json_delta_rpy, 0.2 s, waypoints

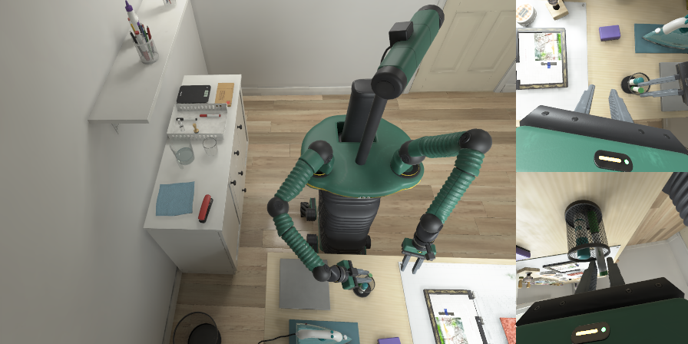R 515 5 72, -13 80 -58, -99 -17 0, 22. L 512 149 184, 34 -9 -94, -24 -97 0, 32. Base. Camera 956 -348 1544, -55 -9 -83, -5 100 -7

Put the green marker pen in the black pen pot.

{"right": {"position": {"x": -0.1, "y": -0.2, "z": -0.2}, "grip": 0.31}, "left": {"position": {"x": 0.1, "y": 0.1, "z": -0.1}, "rotation": {"roll": 0.0, "pitch": -0.1, "yaw": 0.0}}, "base": {"forward": -0.1, "left": 0.0, "turn_left": 0.0}}
